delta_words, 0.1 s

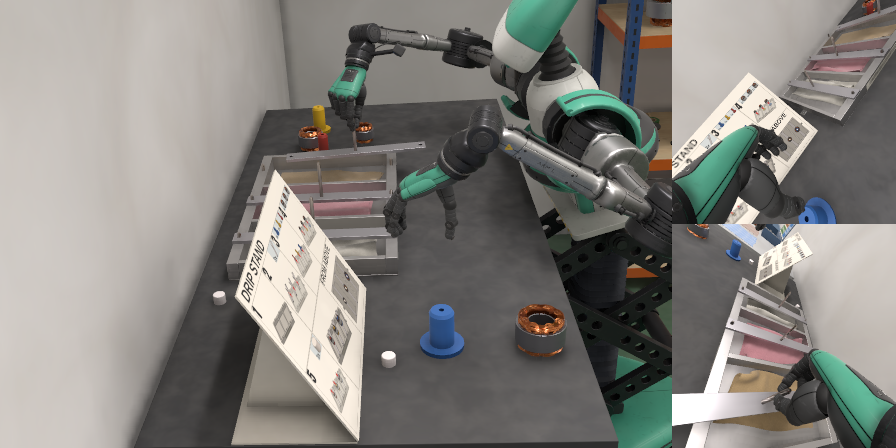R -7 698 1847, -1 100 0, -49 -1 -87, 0, tips 16 39 123, 16 57 125, 7 45 63, -10 43 56, -22 42 51. L 103 647 1202, 0 100 0, 91 1 -42, 71, tips 15 -4 125, 21 -90 126, 4 -90 126, -13 -90 122, -27 -92 108. Base. Camera 845, -3 46 89, 100 7 0

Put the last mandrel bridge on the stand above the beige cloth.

R left 13 up 1 near 4 tipaway 0t501509496i502491496m500500500r500500500l500500500 L right 0 close 1t500500500i500500500m500500500r500500500l500500500
